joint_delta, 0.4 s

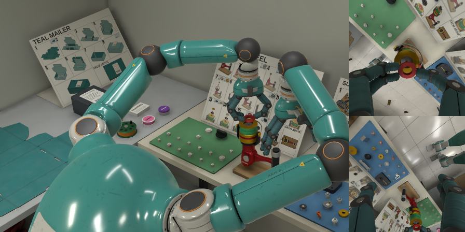R joints 133 67 -69 99 113 -106 -89, 482 -156 254, 1 0 -100, -90 43 0, 126, tips 0 -75 146, 12 74 147, -12 74 147. L joints 133 50 -80 79 -72 97 22, 559 77 197, 0 0 -100, 79 -61 0, 30, tips 0 26 130, 12 -21 131, -12 -21 131. Torso joints 357. Base. Camera -536 -1011 1153, 51 69 -52, 77 -63 -8

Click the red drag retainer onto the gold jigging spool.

R502500501499501498500500 L496509483509499483493485t500494498i500504498m500505498 T499 B500500500
